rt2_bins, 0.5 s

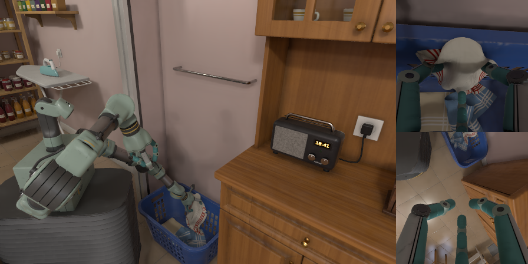R 409 -142 921, 28 19 -94, 95 -22 23, 30, tips 0 -22 146, 20 11 146, -20 11 147. L 597 440 214, 47 39 -79, 87 -32 37, 75, tips 0 45 147, 39 -23 147, -39 -23 147. Camera 531 -909 1400, 6 90 -43, 100 -7 0

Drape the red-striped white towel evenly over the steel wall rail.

0 128 128 128 128 128 128 202 128 128 128 128 128 128 128 128 128 129 130 130 128 128 128 151 128 121 128 123 131 128 134 131 128
